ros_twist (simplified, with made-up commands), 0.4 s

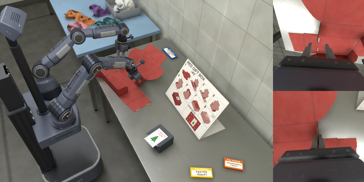R 635 -124 844, 37 4 -93, 9 -100 0, 2. L 614 116 904, -21 -2 -98, 9 -100 0, 46. Base. Camera -4 -1283 2127, 32 61 -72, 87 -50 -3

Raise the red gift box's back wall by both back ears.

right_twist: {linear: {x: -0.041, y: -0.005, z: -0.001}, angular: {x: 0.06, y: -0.62, z: -0.01}}
right_gripper: {position: 0.000}
left_twist: {linear: {x: -0.013, y: 0.000, z: -0.059}, angular: {x: 0.00, y: 0.01, z: 0.00}}
left_gripper: {position: 0.036}
cmd_vel: {linear: {x: 0.000, y: 0.000}, angular: {z: 0.000}}
